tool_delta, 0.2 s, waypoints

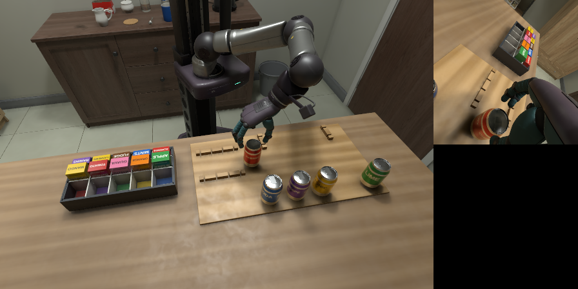R 95 510 474, 1 100 0, -99 1 -13, 57, tips 15 11 124, 24 84 126, 6 82 126, -10 40 66, -21 39 59. Base. Camera 623, -2 74 67, 100 3 0

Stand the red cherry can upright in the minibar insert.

R499499515500501500492t500504500i500497500m500495500l500500500
